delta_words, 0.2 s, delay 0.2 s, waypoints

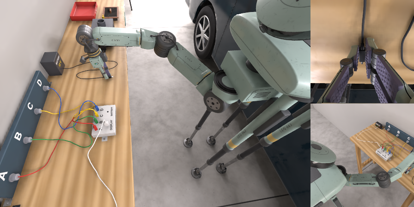R -256 628 640, 15 99 2, -15 0 99, 11. Base. Camera 1532, 4 81 58, 100 -4 0

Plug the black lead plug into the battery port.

R right 6 up 45 near 28 tipnear 9 ccw 6 tipleft 16 close 11 B500500500
